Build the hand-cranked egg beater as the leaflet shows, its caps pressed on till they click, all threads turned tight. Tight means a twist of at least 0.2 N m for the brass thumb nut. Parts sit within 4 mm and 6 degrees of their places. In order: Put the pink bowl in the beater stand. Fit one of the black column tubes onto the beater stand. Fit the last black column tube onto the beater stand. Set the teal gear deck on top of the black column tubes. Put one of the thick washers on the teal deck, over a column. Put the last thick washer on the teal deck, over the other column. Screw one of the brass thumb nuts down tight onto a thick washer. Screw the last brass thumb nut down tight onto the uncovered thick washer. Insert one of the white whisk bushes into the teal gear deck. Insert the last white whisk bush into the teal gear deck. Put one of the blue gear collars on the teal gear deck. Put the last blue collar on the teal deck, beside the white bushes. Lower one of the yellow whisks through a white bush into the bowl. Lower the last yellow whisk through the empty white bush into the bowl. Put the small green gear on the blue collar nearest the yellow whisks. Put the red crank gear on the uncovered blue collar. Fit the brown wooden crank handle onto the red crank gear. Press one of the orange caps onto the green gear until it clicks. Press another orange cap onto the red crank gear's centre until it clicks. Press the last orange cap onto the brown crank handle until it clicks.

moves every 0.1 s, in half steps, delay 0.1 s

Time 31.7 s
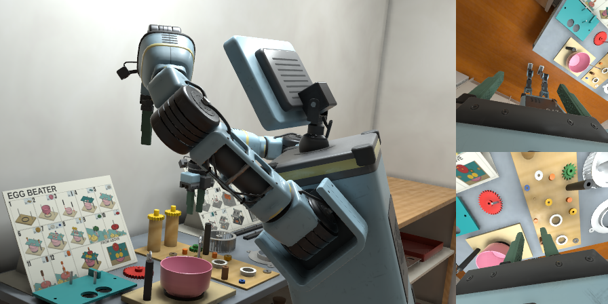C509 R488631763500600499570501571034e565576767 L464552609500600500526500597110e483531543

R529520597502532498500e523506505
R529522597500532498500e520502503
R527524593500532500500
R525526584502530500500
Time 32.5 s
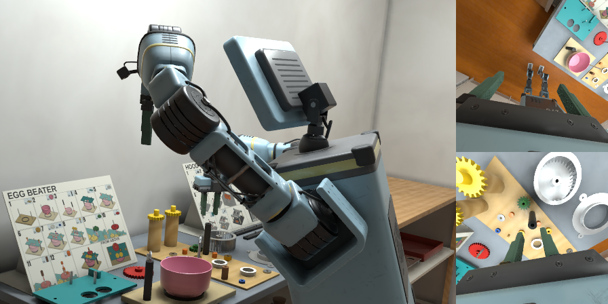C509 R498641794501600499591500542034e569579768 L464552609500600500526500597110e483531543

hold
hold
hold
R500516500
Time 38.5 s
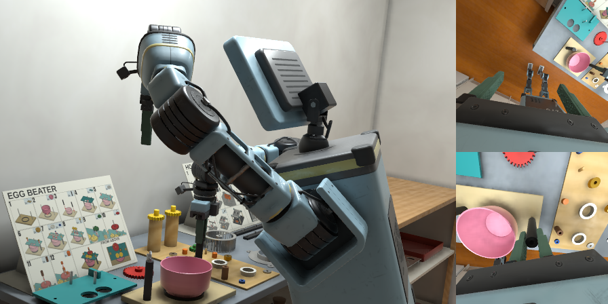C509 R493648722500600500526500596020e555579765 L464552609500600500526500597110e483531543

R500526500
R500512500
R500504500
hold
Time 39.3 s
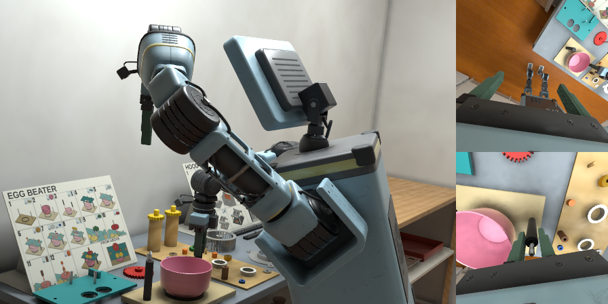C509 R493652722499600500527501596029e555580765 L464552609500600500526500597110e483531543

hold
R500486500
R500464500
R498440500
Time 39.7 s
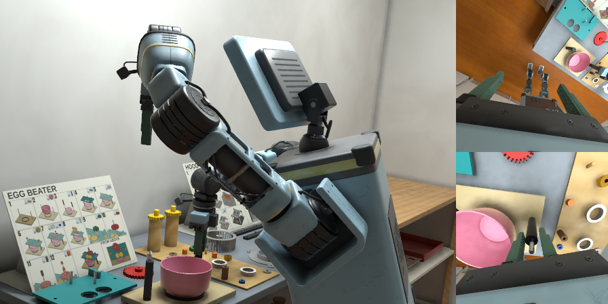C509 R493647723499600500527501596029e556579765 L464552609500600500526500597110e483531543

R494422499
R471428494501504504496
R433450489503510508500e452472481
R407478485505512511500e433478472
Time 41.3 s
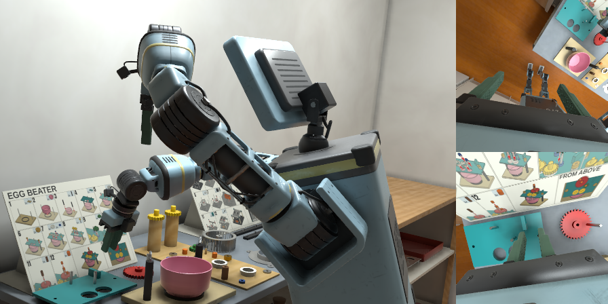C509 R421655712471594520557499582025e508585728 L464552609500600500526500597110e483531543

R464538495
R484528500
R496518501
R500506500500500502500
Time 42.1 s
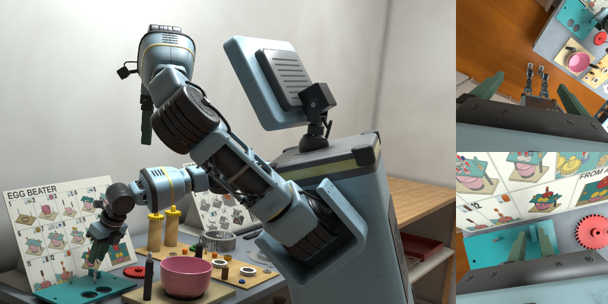C509 R417660712470593521558500582025e505590722 L464552609500600500526500597110e483531543

R500518500
R500536500
R500544500
R498542500
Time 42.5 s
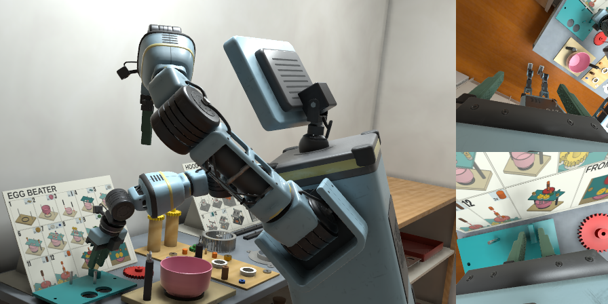C509 R417666712470593521558500582025e505594721 L464552609500600500526500597110e483531543

R500530500
R500514500
hold
R500502500
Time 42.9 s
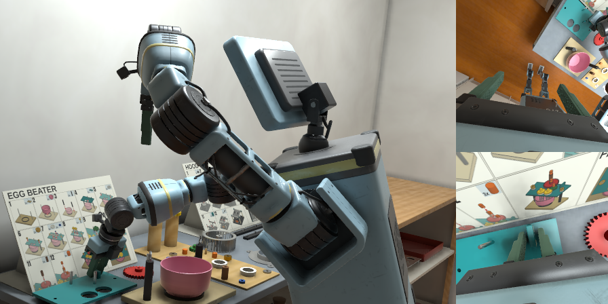C509 R417670712470593521558500582025e505597719 L464552609500600500526500597110e483531543

R500500500500500500474
hold
hold
hold
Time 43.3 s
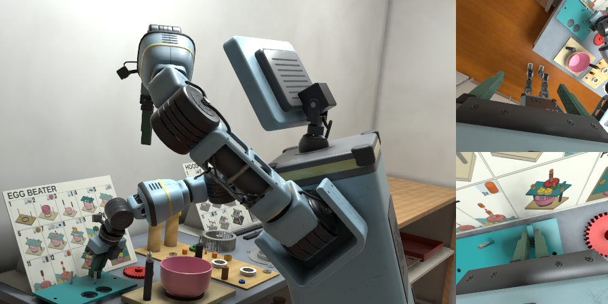C509 R417670712470593521558500582012e505597719 L464552609500600500526500597110e483531543

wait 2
R500474500e499476508
R504446501
R510422501
R520412503
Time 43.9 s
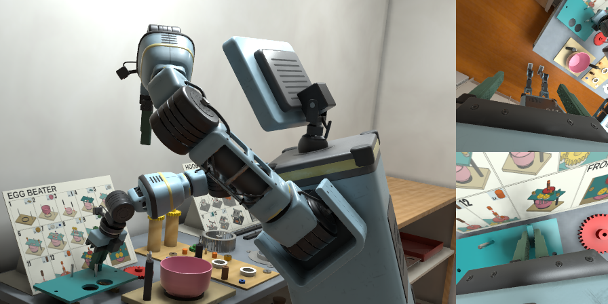C509 R418661712470593522558499582012e505590723 L464552609500600500526500597110e483531543

R531406506
R545408508e531440555
R559416512e540442560
R571424514e550450564
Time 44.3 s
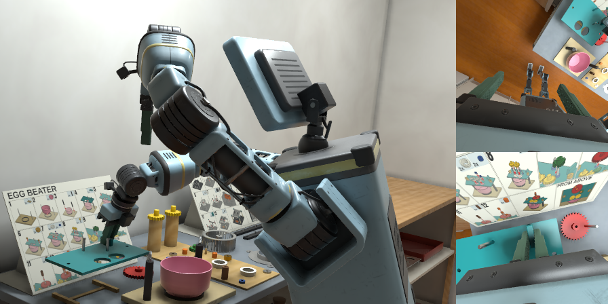C509 R428641714469593522558499582012e512577735 L464552609500600500526500597110e483531543

R584438518e558462565
R590450519e564468563
R596462520e570476562
R600474518e573486559
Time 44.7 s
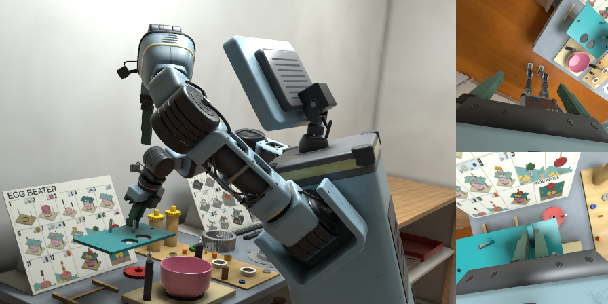C509 R447630717470593522558499582012e526570749 L464552609501600500526500597110e483531543

R600480520e573492553
R602492520e578500551
R594500519e573506543
R583506516e568508536
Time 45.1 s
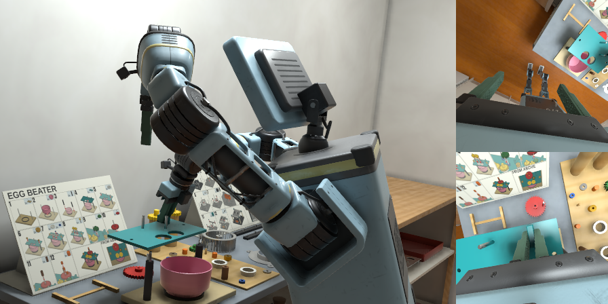C509 R469628721470593522558499582012e543570759 L464552609500600500526500597110e483531543

R557514510e547508523
R534522505
R512514502
R504508501496500499500
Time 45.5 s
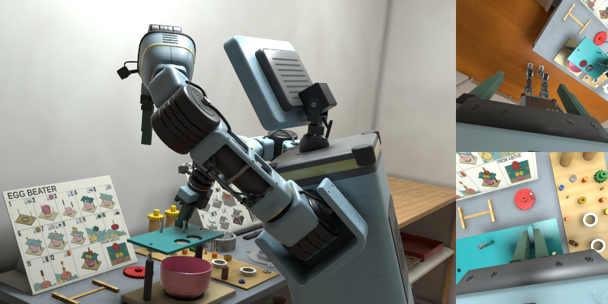C509 R477632723470593522558499582012e550571762 L464552609500600500526500597110e483531543

hold
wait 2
R500498498
hold
hold
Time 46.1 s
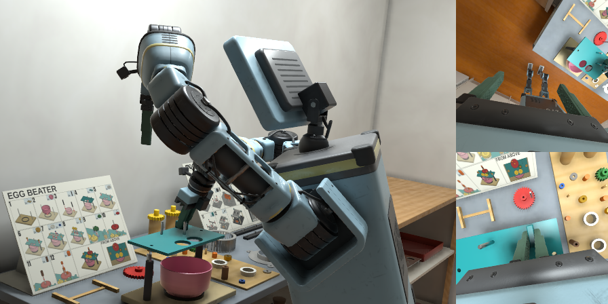C509 R478632723470593521558500582012e550572763 L464552609500600500526500597110e483531543

R500498500498500502500
R498500500
R498504498496500501500
R500508498
R500508500
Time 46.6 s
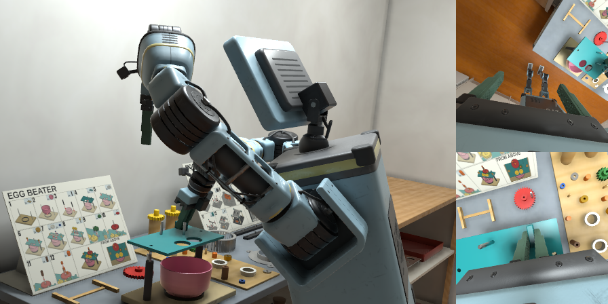C509 R477633723470593520558501582012e550572763 L464552609500600500526500597110e483531543

R500510500
R500510498
R500508498
R502508498
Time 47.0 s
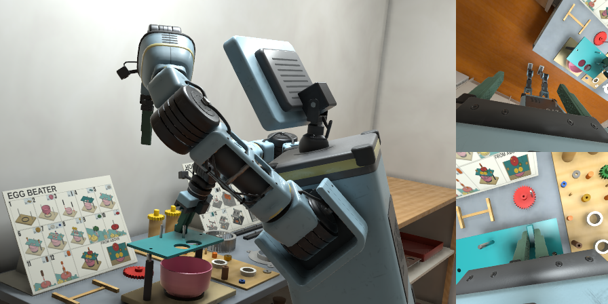C509 R477636722469593520558501582012e550573763 L464552609500600500526500597110e483531543

R502510500
R500510500
R498508500
R498508500
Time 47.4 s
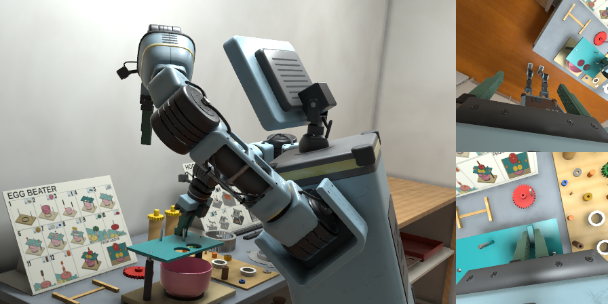C509 R477638723470593520558501582012e550575763 L464552609500600500526500597110e483531543

R498506500
R498502500
R500500498
R506500497
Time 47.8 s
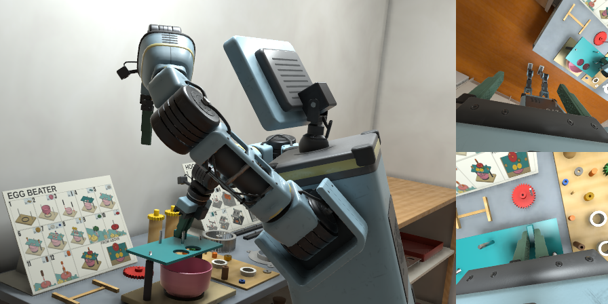C509 R477639723470593520558501582012e549575763 L464552609500600500526500597110e483531543

R509502495
R504500499
R502502498
R498502500
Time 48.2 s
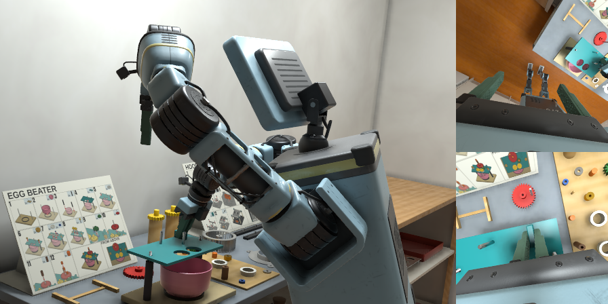C509 R477640723469593520558501582012e550575763 L464552609500600500526500597110e483531543

R496502499
R500504500
R502506498502500500500
R502504498
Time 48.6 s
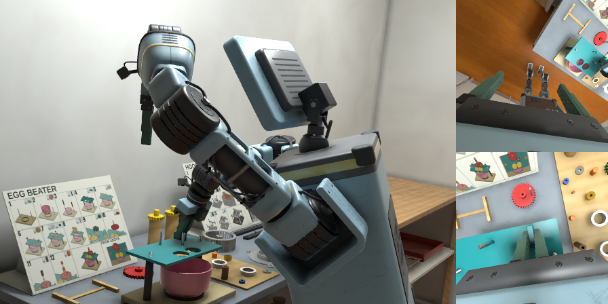C509 R477641723470593521558500581012e549576763 L464552609500600500526500597110e483531543

hold
hold
R500502500500500500510
R500502500500500500507
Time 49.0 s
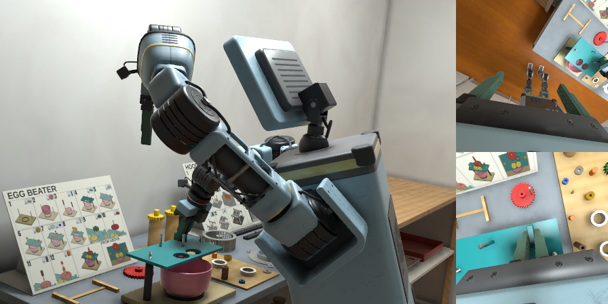C509 R477641722470593521558500582015e549576763 L464552609500600500526500597110e483531543

hold
hold
R500494500
R500470500
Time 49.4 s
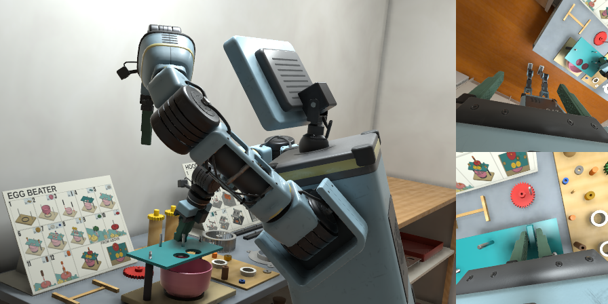C509 R477642723470593521558500582019e549576763 L464552609500600500526500597110e483531543

R499448506500500500519e510472501
R496440526498498498500
R493450551497496495500
R489482577495494491500
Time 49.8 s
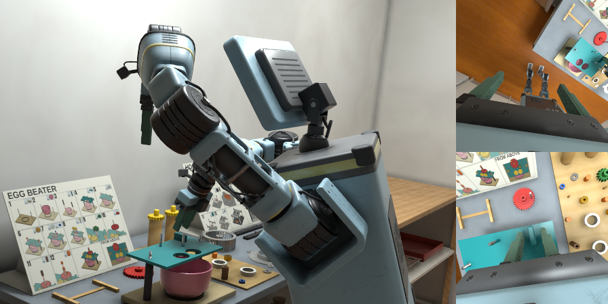C509 R477631726470593520557501582038e554571764 L464552609500600500526500597110e483531543

R487514593495494491500
R486536597495492491500
R487544593495492491500
R487550591495494491500e506512503
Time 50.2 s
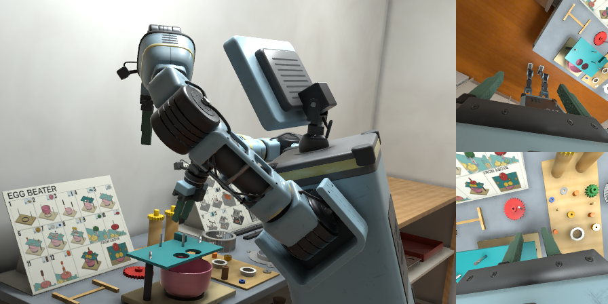C509 R474634746476596514552501585038e559575766 L464552609500600500526500597110e483531543

R487552589497494492500
R488554587497492492500
R488560585497492492500
R487564581497494492500
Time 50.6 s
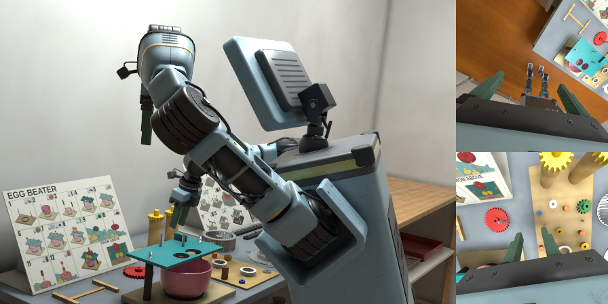C509 R472646766482598509548501588038e556579765 L464552609500600500526500597110e483531543

R487566577497494494500
R491564567497494494500
R492560555499496496500
R493552533500498498500
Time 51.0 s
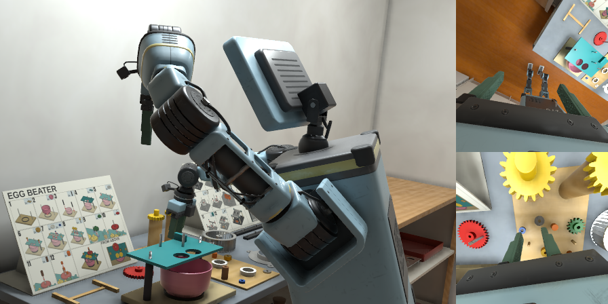C509 R470660782487599506544501590038e548586763 L464552609500600500526500597110e483531543

R498538514e479514493
R499520504
R500508500500500500500
hold
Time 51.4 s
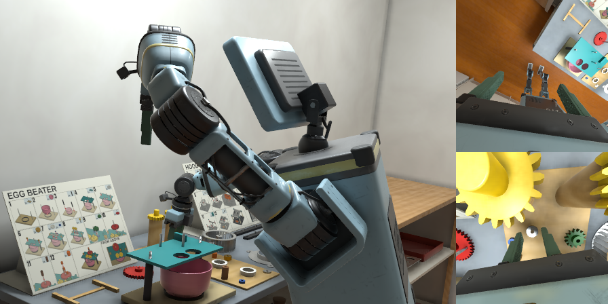C509 R469668785487599505543501590038e546588761 L464552609500600500526500597110e483531543

hold
R498504500
R498518500
R500532498
